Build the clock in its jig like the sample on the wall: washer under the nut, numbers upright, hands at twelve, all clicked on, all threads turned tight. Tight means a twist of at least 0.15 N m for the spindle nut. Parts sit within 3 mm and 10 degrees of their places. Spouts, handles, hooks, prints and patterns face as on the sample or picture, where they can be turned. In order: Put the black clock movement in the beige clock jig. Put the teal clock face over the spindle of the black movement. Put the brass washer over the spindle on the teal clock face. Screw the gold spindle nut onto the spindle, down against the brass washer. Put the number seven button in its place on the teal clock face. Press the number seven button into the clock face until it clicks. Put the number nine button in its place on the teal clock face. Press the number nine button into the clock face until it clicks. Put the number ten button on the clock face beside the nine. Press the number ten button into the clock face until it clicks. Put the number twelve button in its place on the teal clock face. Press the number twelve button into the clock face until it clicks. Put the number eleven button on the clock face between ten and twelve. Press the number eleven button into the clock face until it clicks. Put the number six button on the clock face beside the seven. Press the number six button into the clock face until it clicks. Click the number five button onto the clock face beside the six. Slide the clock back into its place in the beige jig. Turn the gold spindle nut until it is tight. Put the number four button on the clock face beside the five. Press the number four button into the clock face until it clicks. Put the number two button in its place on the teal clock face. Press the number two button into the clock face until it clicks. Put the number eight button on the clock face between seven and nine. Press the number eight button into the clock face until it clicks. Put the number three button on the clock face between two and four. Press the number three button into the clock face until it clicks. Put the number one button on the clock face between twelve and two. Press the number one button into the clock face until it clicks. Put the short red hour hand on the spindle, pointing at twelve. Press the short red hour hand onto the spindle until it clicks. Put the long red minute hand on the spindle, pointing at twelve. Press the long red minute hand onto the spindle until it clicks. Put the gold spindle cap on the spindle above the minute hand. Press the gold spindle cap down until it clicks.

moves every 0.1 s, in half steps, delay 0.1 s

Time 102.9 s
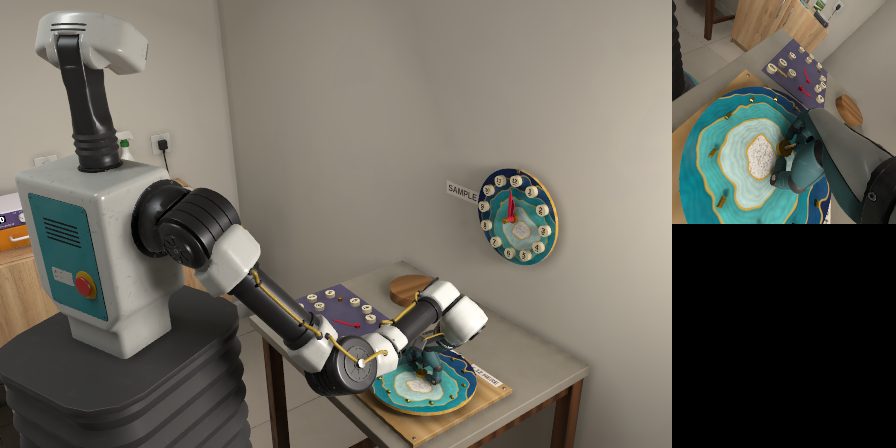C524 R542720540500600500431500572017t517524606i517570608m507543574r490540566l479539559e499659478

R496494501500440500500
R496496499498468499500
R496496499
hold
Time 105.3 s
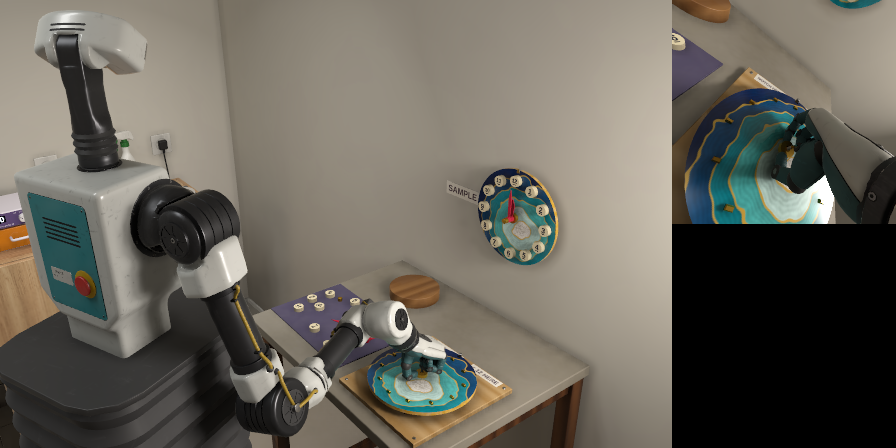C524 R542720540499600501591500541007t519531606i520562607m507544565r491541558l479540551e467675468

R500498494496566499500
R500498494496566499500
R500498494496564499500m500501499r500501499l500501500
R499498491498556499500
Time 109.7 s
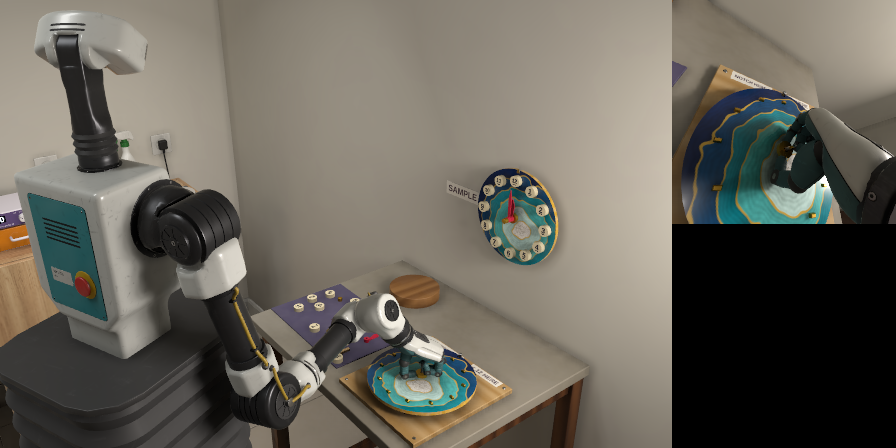C524 R542720539500600500598500518012t517527606i518564607m506543574r490540566l478540560e464676476

R496498499500556500500t501514495i502487494m500500497l501500497
R496498499500558500500t503514494i503485493m500500497r500500497
R496498499498548499500m500500497r500500497l501500498
R496498499498536499500m500500497l500500498
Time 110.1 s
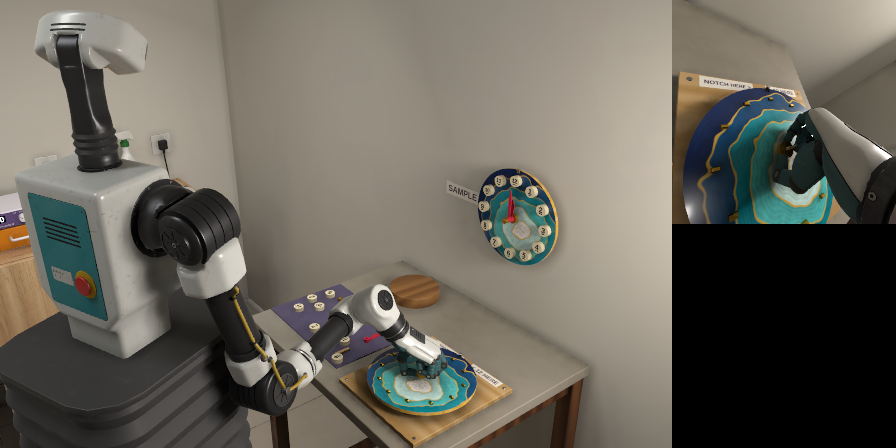C524 R542720540500600500598500481010t516529606i518564607m507544570r490540562l479540557e463676485

R498498499500520500500m500500497r500500497l500500498
hold
Rt504514494m500500497r500501497l500501498
R498498499499502502500
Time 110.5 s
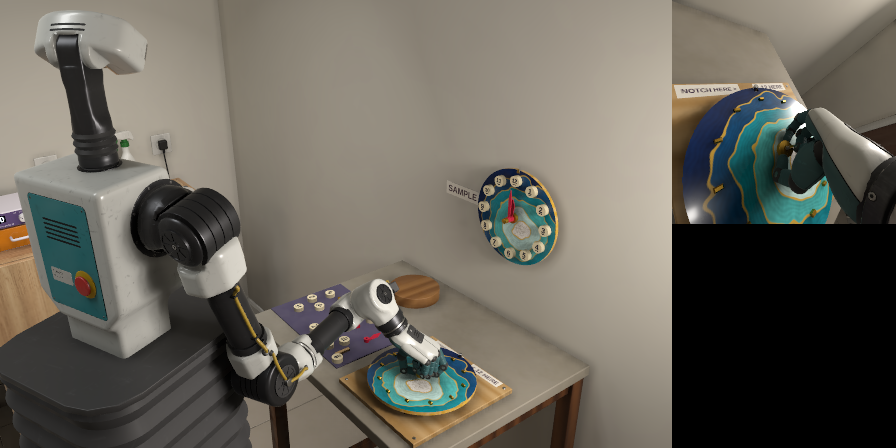C524 R542720539501600500595500469010t516529606i519564608m507544567r490540560l479540554e464675487

Rm500500497r500501498l500501498
hold
Rm500501498r499501498l500501498
hold
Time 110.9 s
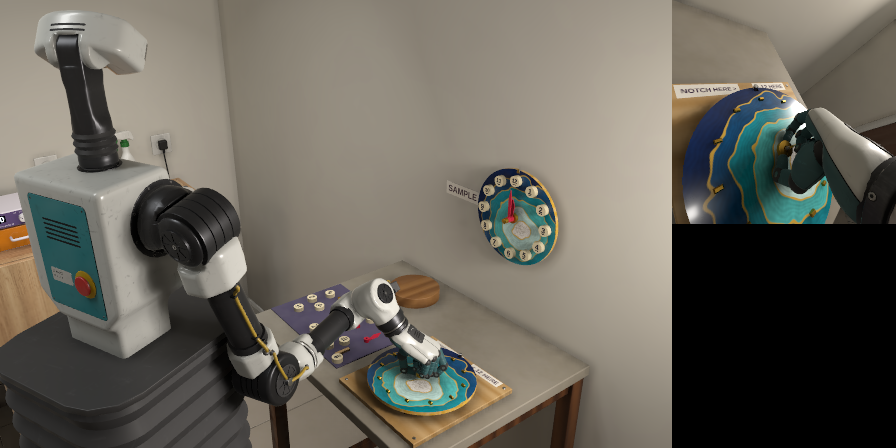C524 R542720539500600500595500469010t515529606i519564608m507544563r490541557l478541552e464675487

hold
R498500499500520500500t505514493r500502499
R498500499500540500500
R498500499498552499500
R498500501498550499500
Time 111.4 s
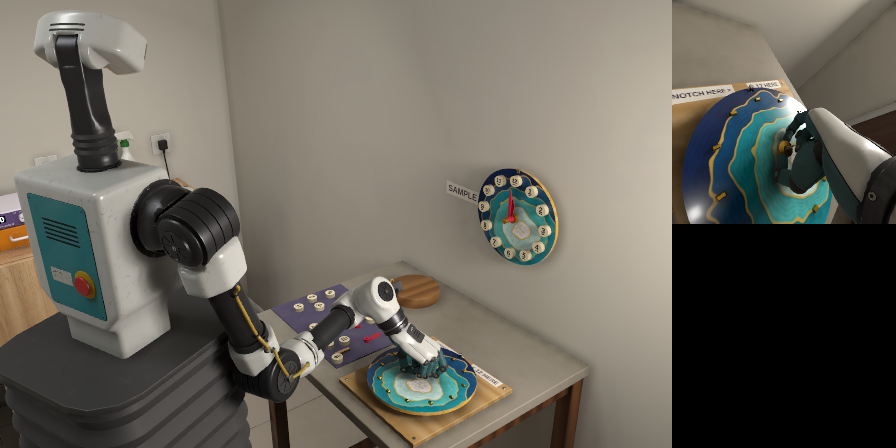C524 R542720539500600500589500454010t516529606i519564608m507545563r490543556l478542551e465674493

R498498501500532500500
R498496499500514500500
hold
hold
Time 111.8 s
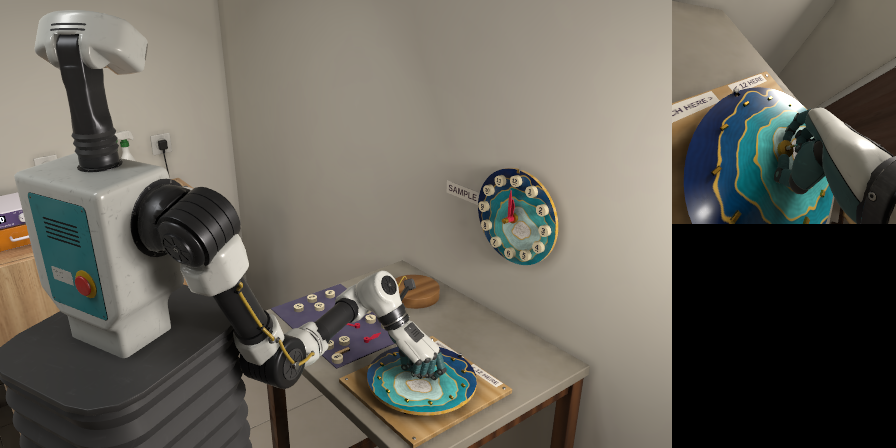C524 R542720540500600500579500439009t514530606i520563607m507545563r490543556l478542551e466672496

Rt508514493i501487493
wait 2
R499498498500522500500
R499498498500542500500
R498498499500552500500
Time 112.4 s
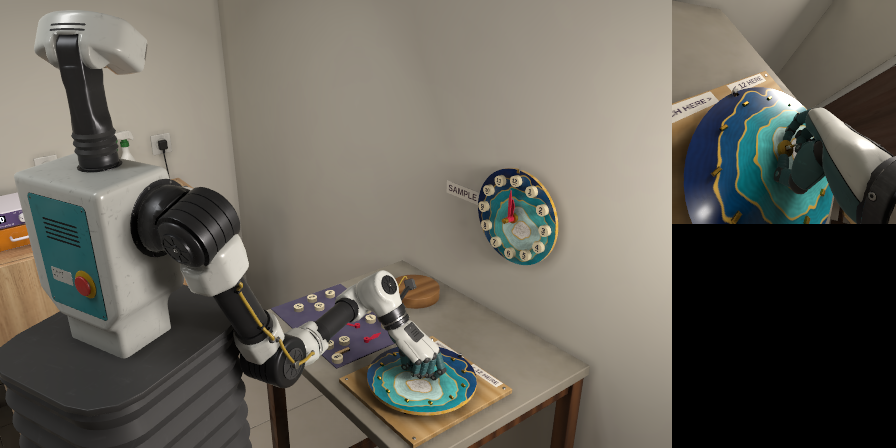C524 R542720540501600500574500432008t519531606i520562607m507545563r490543556l478542551e468671499

R494496498499548502500t502512494i501488494
R493496496499534502500
R493496496
Rt498511495m500500501
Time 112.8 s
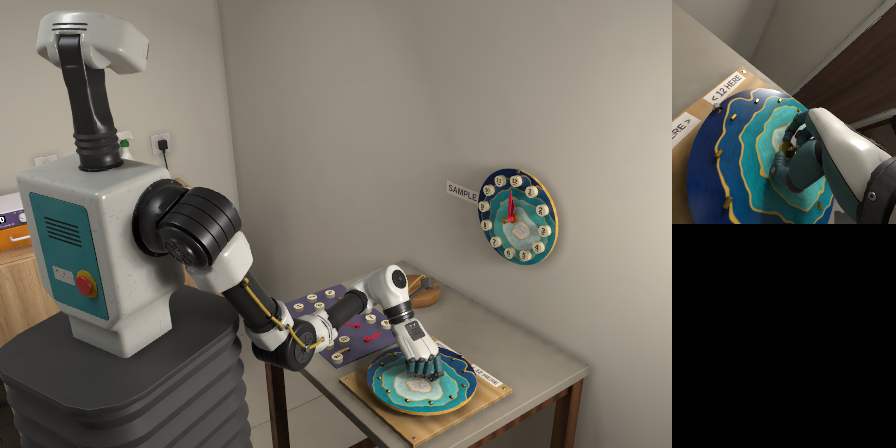C524 R543720540501600500553500415005t524533605i520560607m506545562r490543556l478542551e472668504

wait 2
R490496497t498505498i500495497
R490494497t500499500i500499500m501500500
R490492497t500497501i500502500m501500500
R490490497499498502500t500495500i500504499m500500499
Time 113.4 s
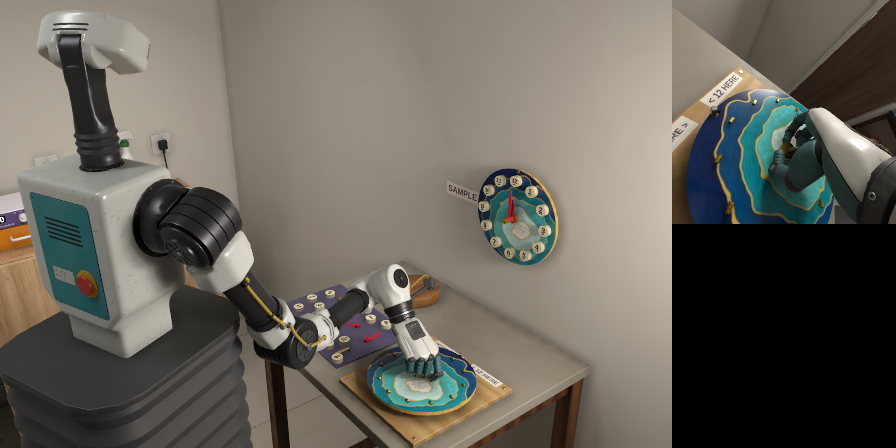C524 R542720540500600500552500415007t525532606i520562608m506545562r490543556l478542551e472668504

R492484498500486500500t497490501i499510499m500500502r500499502l500499501
R496476501500470500500t494488499i498511499m500498507r500496503l501497503
R499468502500450500500t492491500i497509500m500498508r500499505l501498505
R500464500500436500500t495497500i498503501m500500506r500499504
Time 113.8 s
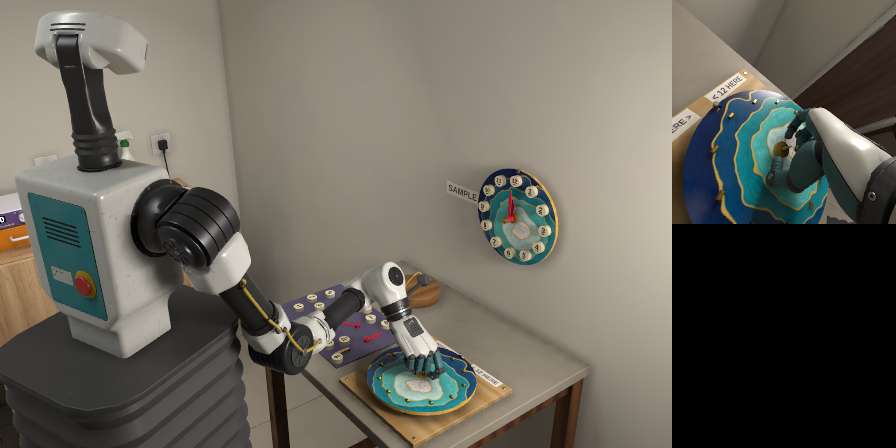C524 R541716540500600500567500426023t520520606i518573607m506543568r490540559l479539554e469670500

R499466498501452498500t497501501i499499501m500500506r500500507l500500502
R498470499501480498500t499502500r500499505l500501503
R498474501i500499500
R498476501500500500500r500500502
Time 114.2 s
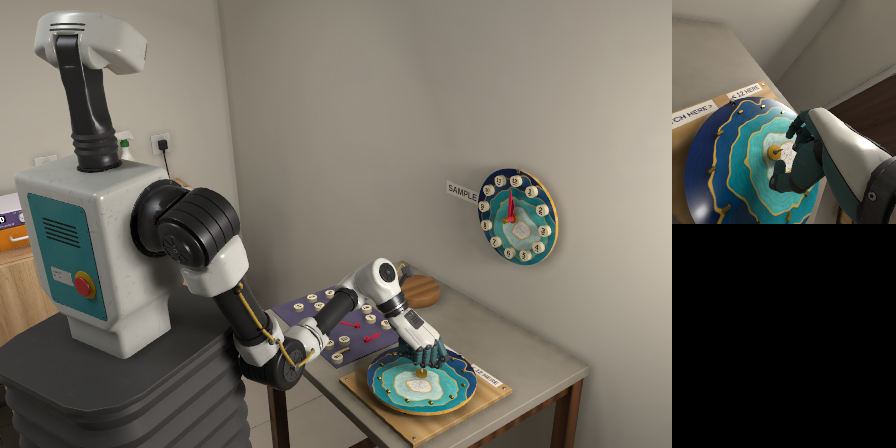C524 R542710539500600500582500442022t517521606i517573608m506543573r490540565l478540557e467673495

Rm500500501l500500501
R500490500
R498496499l500499501
hold
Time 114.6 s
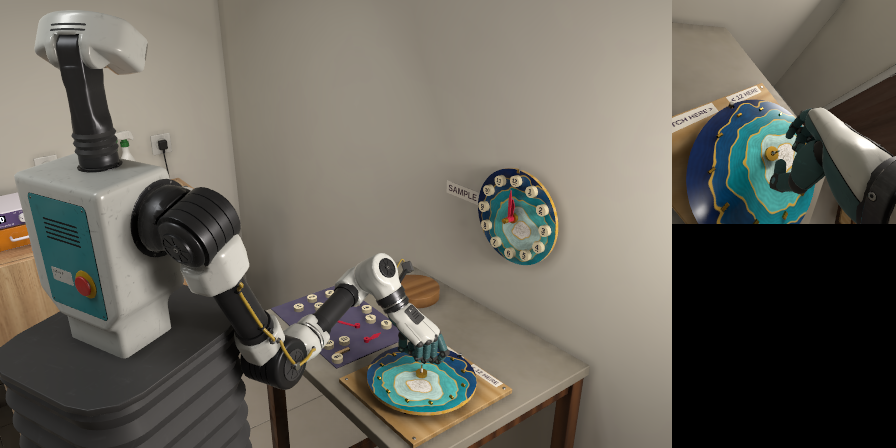C524 R542709540500600500582500442022t516521606i517573608m506543574r490540566l478539559e467672496

hold
Rl501500501
B500501501
B501509511
B503524527
B505539543
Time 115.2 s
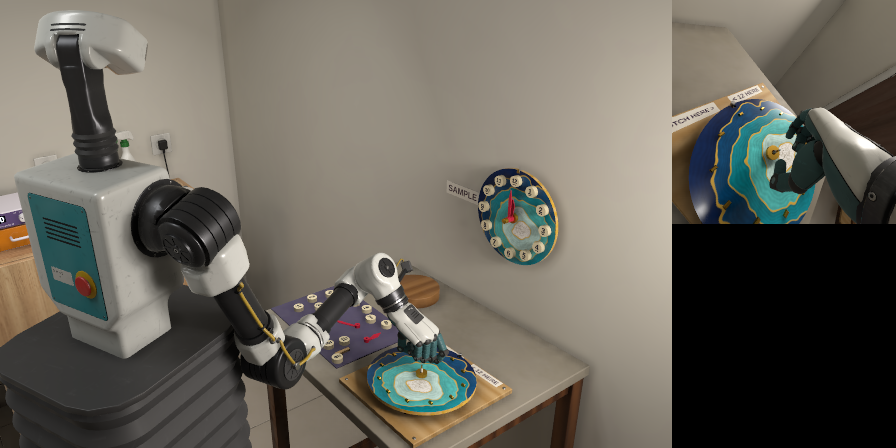C524 R539709543500600500583501444022t516521606i517573608m506543574r490540566l479539560e463673501

B506548553
B506548554
B505541546
B503527530
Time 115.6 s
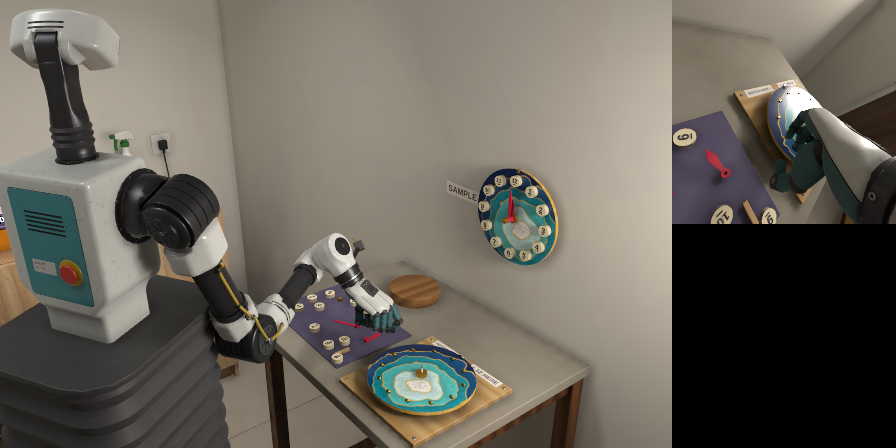C524 R512708578501600499590499457022t516521606i517573608m506543574r490540566l479539560e445672522

B501510512
hold
hold
hold
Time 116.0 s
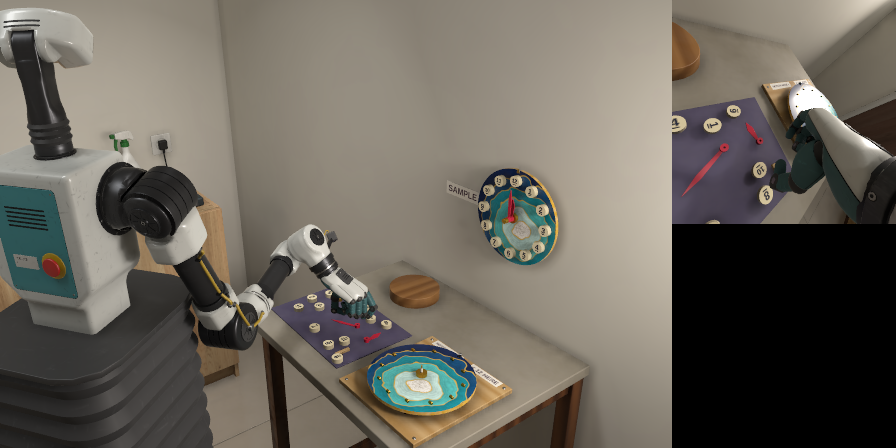C524 R507709582500600500592500461022t516521606i517573608m506543574r490540566l479539560e444673523

hold
hold
hold
hold
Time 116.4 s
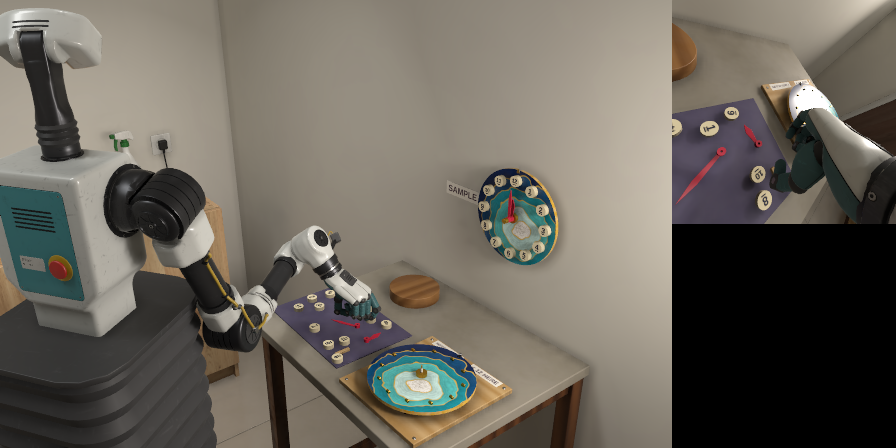C524 R506709583500600500592500461022t516521606i517573608m506543574r490540566l479539560e443672524

hold
hold
hold
R493486502500492500500
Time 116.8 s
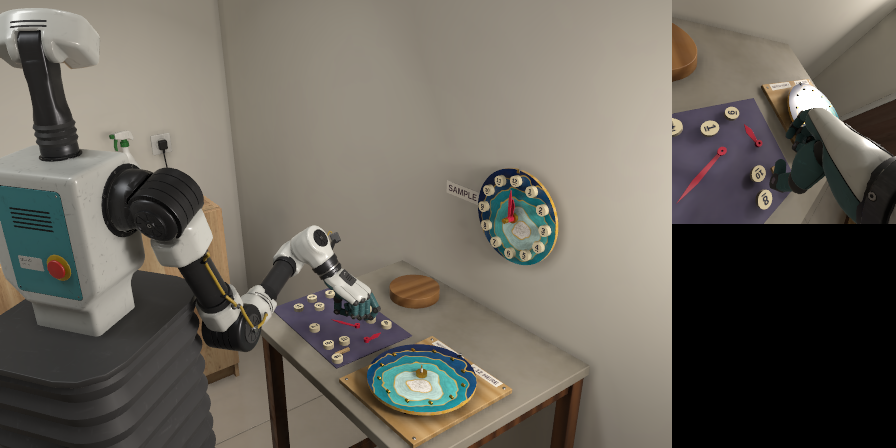C524 R507709583500600500592500461022t516521606i517573608m506543574r490540566l479539560e443672524

R491478503500482500500
R487484509500462500500
R482496511500444500500
R477506514500430500500
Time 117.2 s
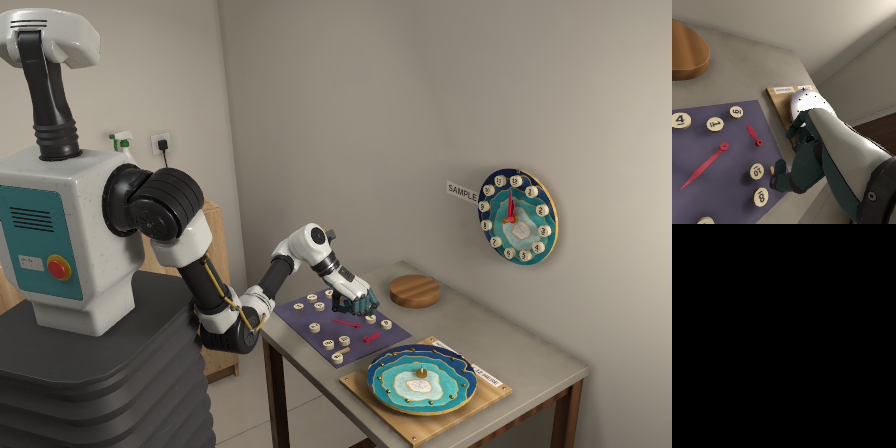C524 R505707584500600500597500478022t516521606i517573608m506543574r490540566l479539560e441674520

R474506515502424499500
R474508515502420499500
R474508515500420500500
R474508515500418500500
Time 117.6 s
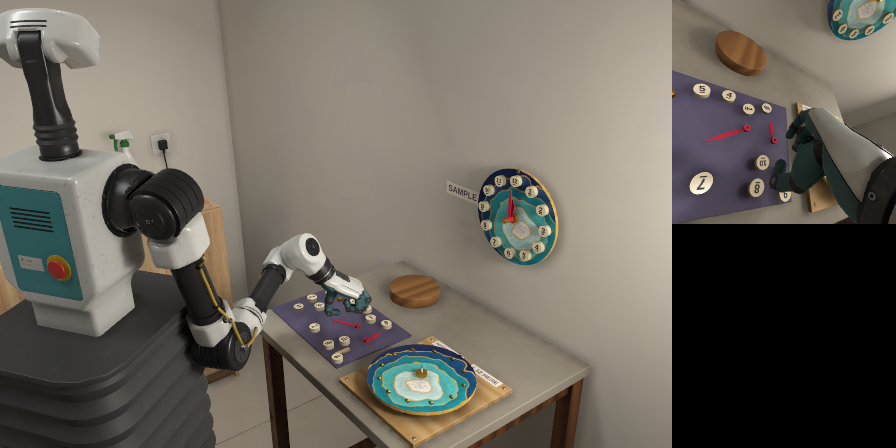C524 R501709587500600500595500530022t516521606i517573608m506543574r490540566l479539560e439677509

R476508518502418501500
R476508516502420501500
R474508515502420501500
R474508517500420500500
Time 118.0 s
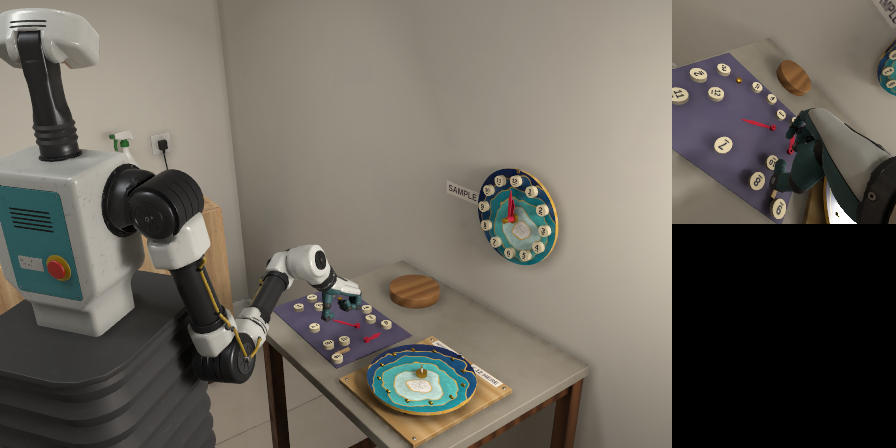C524 R496711590500600500565500576022t516521606i517573608m506543574r490540566l479539560e445676501

R474508517500420500500
R476508518502420501500
R476508516502420501500
R476508516499418502500
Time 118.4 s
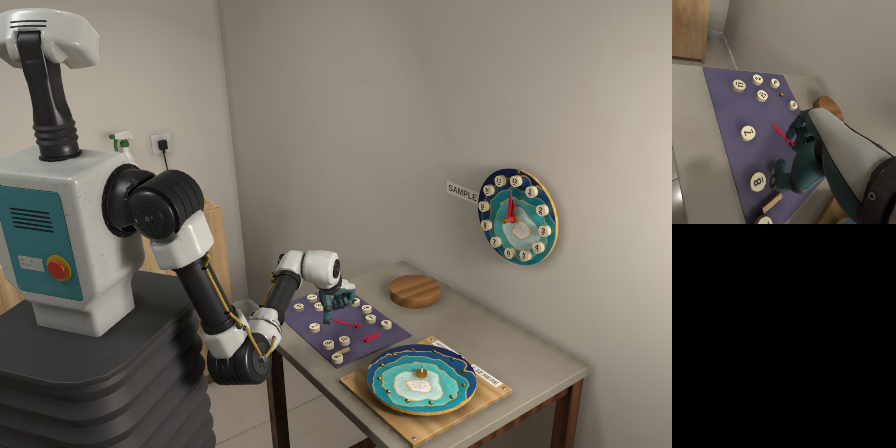C524 R491713594501600500515500599022t516521606i517573608m506543574r490540566l479539560e454674500

R474508517499418502500
R476508518499420502500
R476508518500418500500
R474508517500418500500
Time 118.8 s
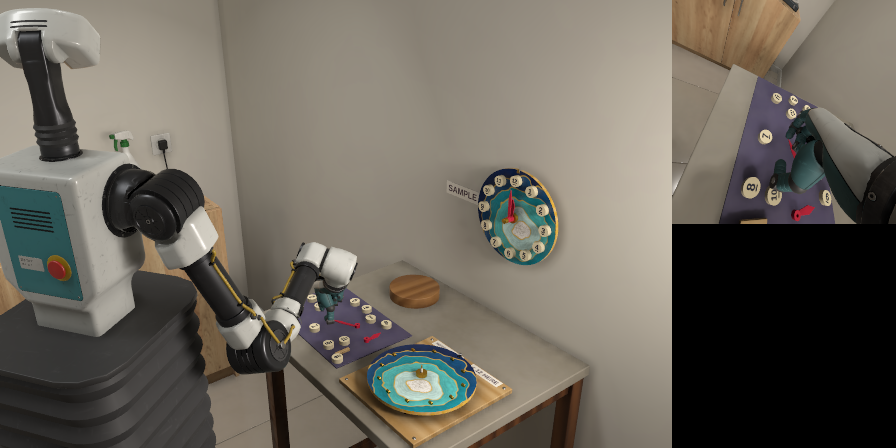C524 R487716597500600500460500592022t516521606i517573608m506543574r490540566l479539560e461670509

R474508517500420500500
R476506516500424500500
R479506514500432500500
R483510509500448500500
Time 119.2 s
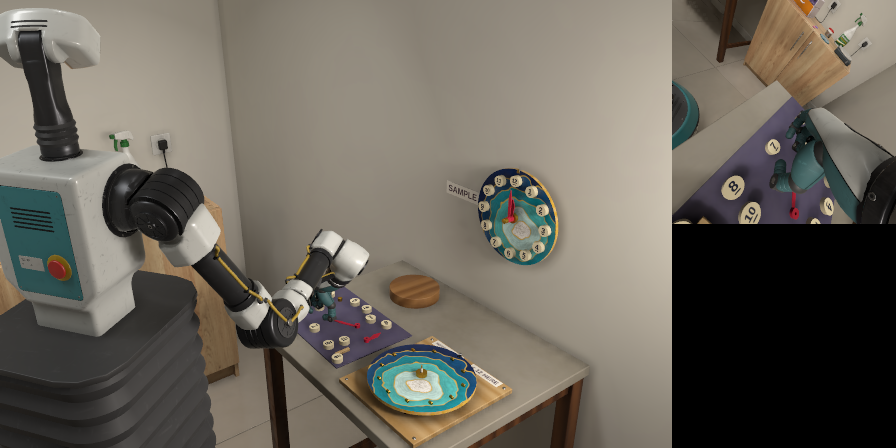C524 R482718600501600500419501558022t516521606i517573608m506543574r490540566l479539560e461666524

R488514505500466500500
R493510502500482500500
hold
hold
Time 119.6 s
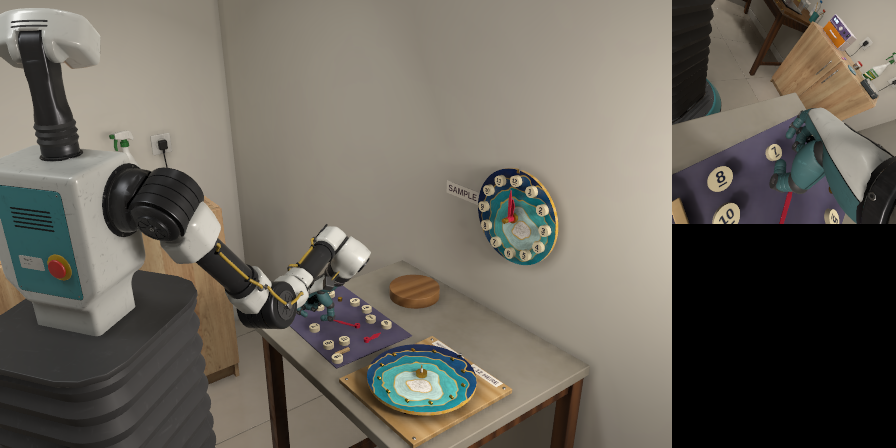C524 R481720602500600500408500539022t516521606i517573608m506543574r490540566l479539560e461664530

hold
hold
R499512498
R497528495
R497538497
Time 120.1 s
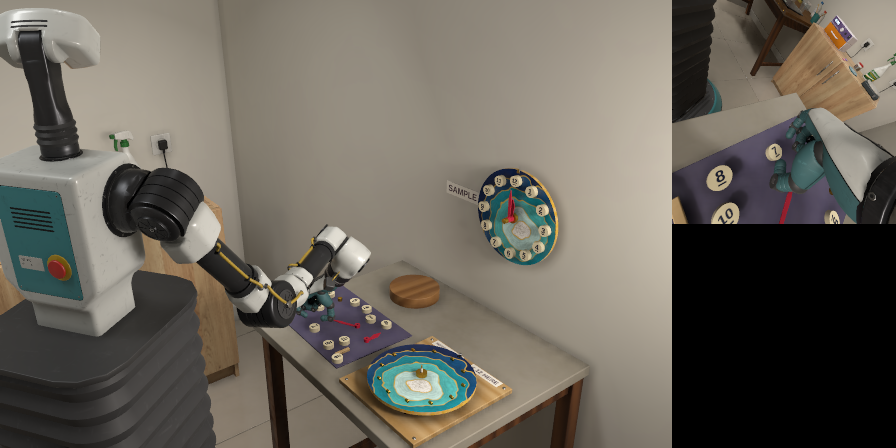C524 R481722601500600500408500539022t516521606i517573608m506543574r490540566l479539560e460664531

R498534499
R498520499
R499506498
R499498498
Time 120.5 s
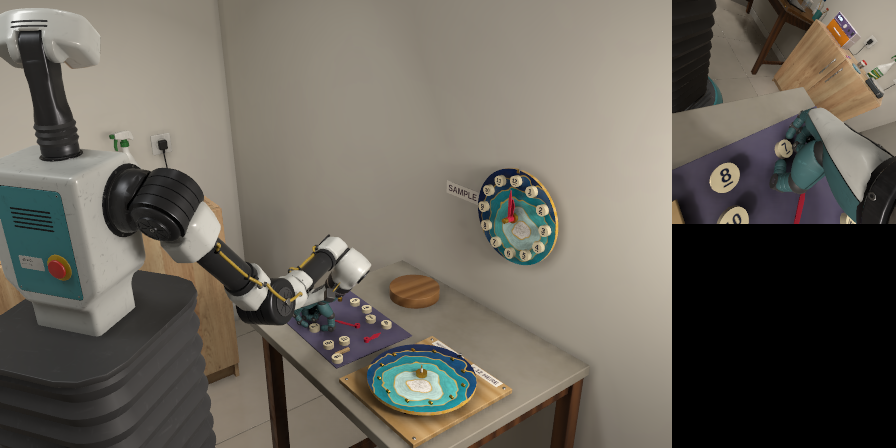C524 R480728601500600500408500539022t516521606i517573608m506543574r490540566l479539560e460663532

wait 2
Rt501505500i501495500
hold
Ri500495500
Ri500495500
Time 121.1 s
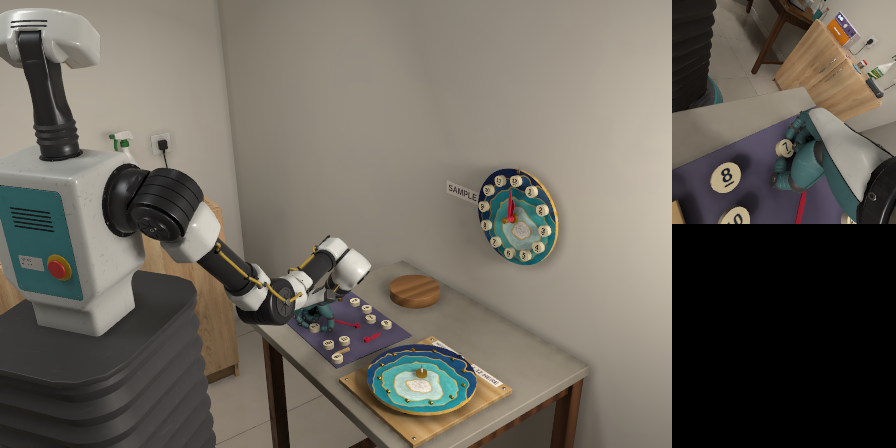C524 R481728601500600500408500540016t517525606i518569608m506543574r490540566l479539560e460664532

Rt500501500i500495500
Rt499497500i500495500
Rt499500499i500499499
Rt500505498i501495497m500500498r500500498l500500498
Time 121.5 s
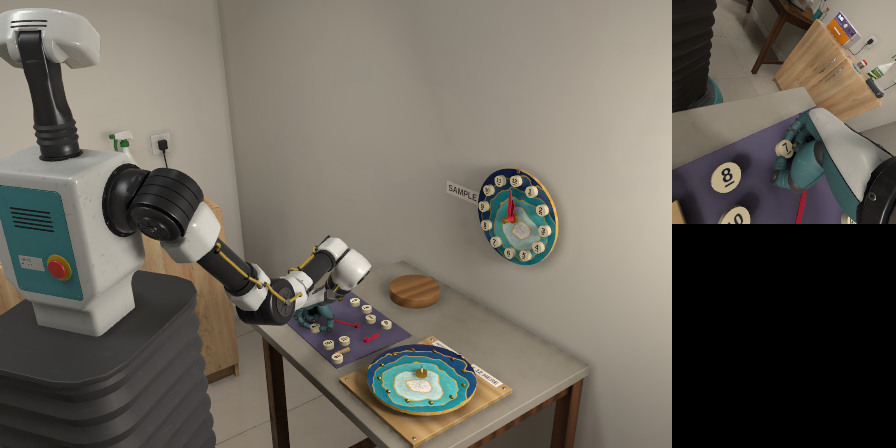C524 R481728601500600500408500540014t517525606i518564608m506543574r490540566l479539560e460664532

Rt501511497i501492496m500500497r500500497
Rt502511497i502491496m500500497l501500497
R499486498500502500500t501511497i502489496m500500497r500500497
R500470494500508500500t501511496i502488495m500500497r500500497l501500498
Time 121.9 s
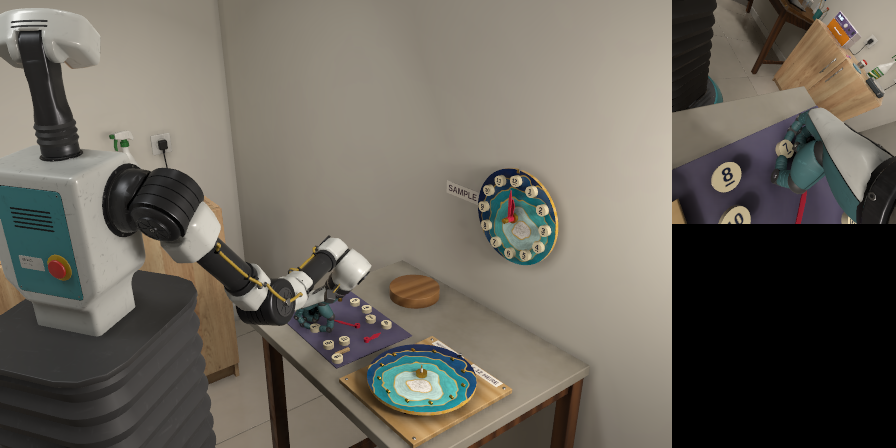C524 R481728601500600500408500540012t518527606i518565607m507543571r490540564l479539557e460664532

R507464483500522500500t501511496m500500497r500500497l500500498
R516468469500544500500m500500497r500500497l500500498
R523476453500562500500
R528480444500574500500m500500497r500500497l500501498
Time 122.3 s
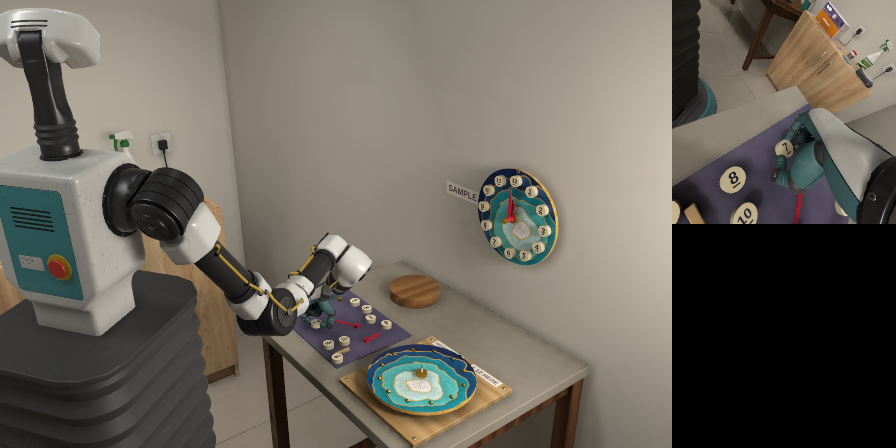C524 R483723597500600500419501558011t518528607i517565608m507543568r490540560l479539555e462668516

R530484442502580501500
R530484442502582501500m500500497r500501498l500501498
R530484442500582500500
R530484442499584502500
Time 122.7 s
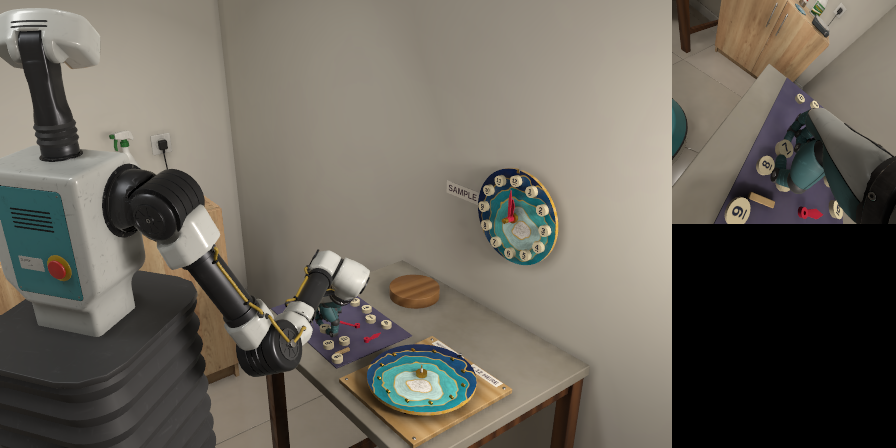C524 R490720585500600500461500592011t518528607i517565608m507544565r491540558l479541553e465669491

R531486445499584502500t500511495m500501499r499501499l500501499
R532486443500584500500
R532486443500584500500
R532486443498584499500m500501499r500501499
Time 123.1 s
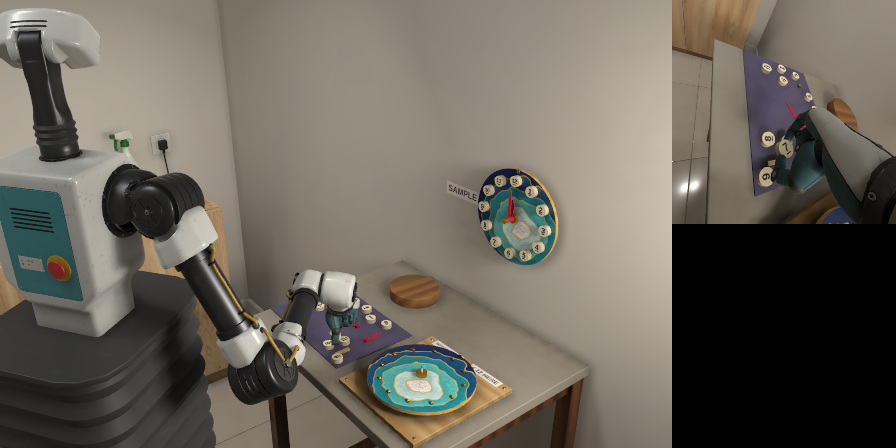C524 R496717574500600500517500598012t518528607i517565608m507544563r490541557l478542552e462667474

R532486443498584499500
R532486443498584499500
R534486443498584499500
R534488443498586499500
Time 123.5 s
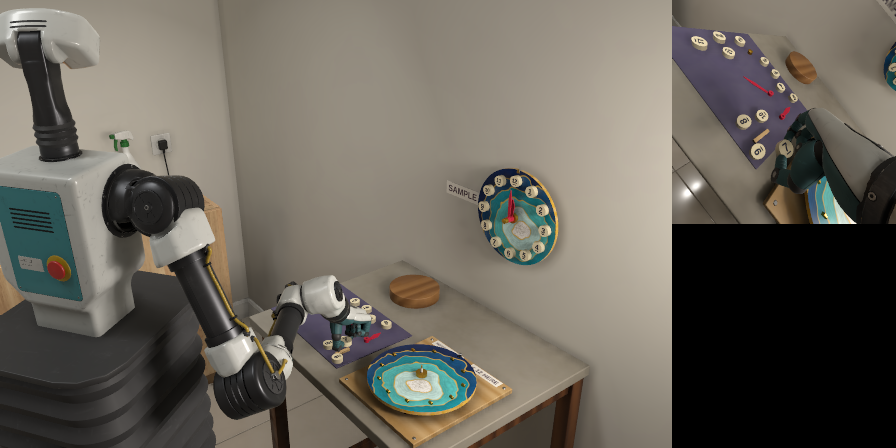C524 R503714562500600501568500573012t518528607i517565608m507545562r490542556l478542551e458666468

R532488443498584499500
R533488441498586499500
R535486442496586501500
R534486443496586501500
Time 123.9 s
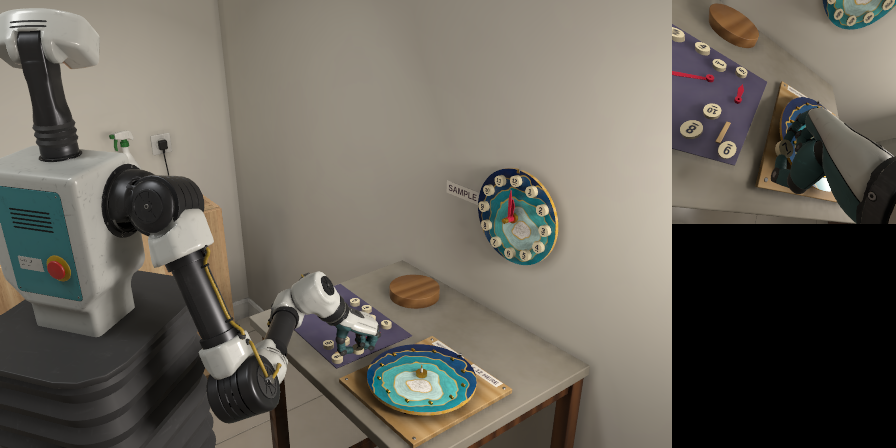C524 R509712550500600502597500525012t518528607i517565608m507545562r490542556l478542551e457667468

R533486445498582501500
R531488447498578499500
R524496455496564501500
R515510471496544501500
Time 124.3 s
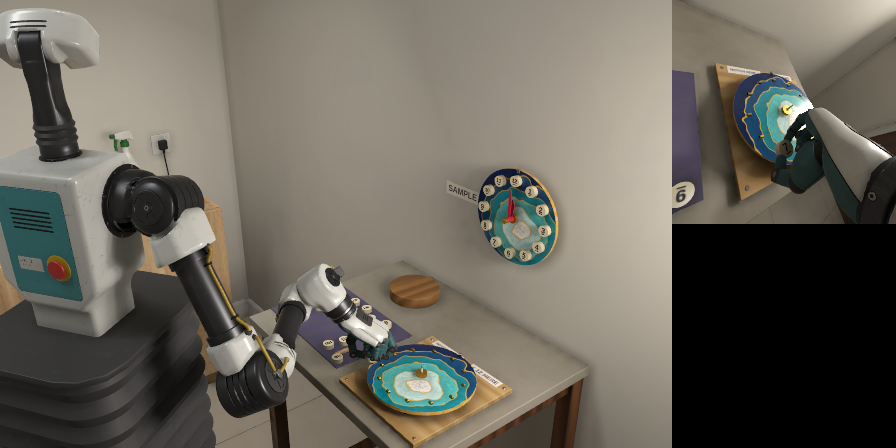C524 R516709540501600502596500471012t518528607i517565608m507545562r490542556l478542551e462666471

R508514486498524501500
hold
hold
R498498501
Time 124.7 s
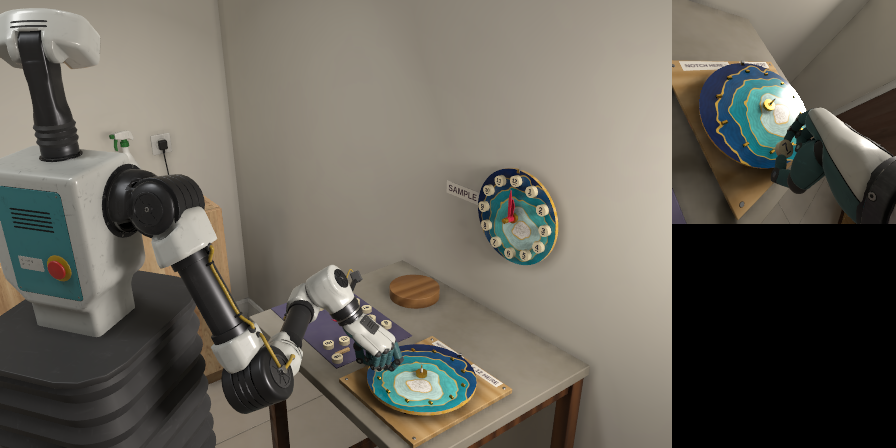C524 R518712537500600500590500457012t518528607i517565608m507545562r490542556l478542551e462666473

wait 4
R499498502500502500500
R499498504
hold
hold
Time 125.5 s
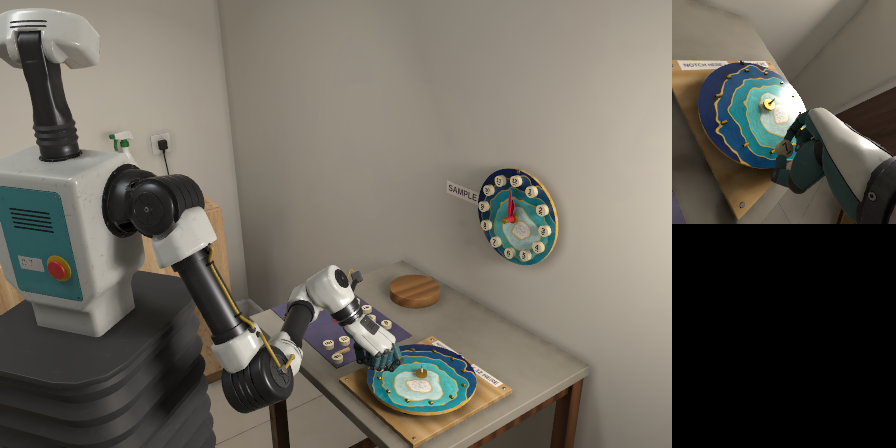C524 R518712537500600500590500456012t518528607i517565608m507545562r490542556l478542551e462667474

hold
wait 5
R501508502500496500500
R503520505500492500500
R501530502500492500500
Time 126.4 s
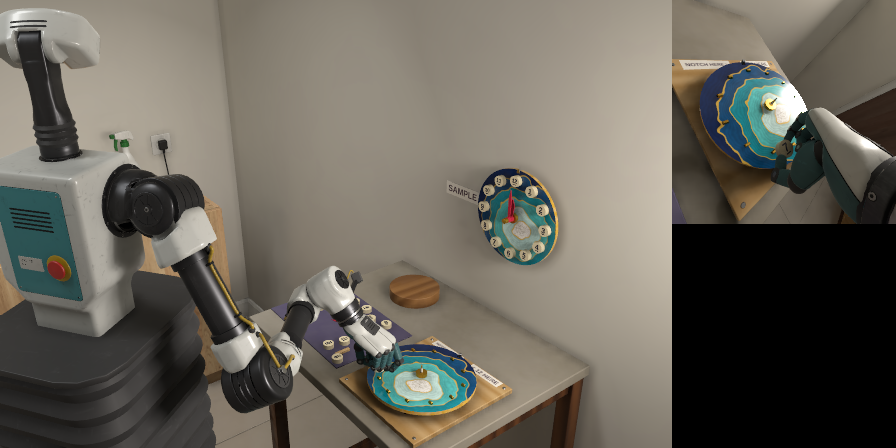C524 R518714537500600500591501459012t518528607i517565608m507545562r490542556l478542551e462667474

R499528502
R499522502
R499512504
R499506502
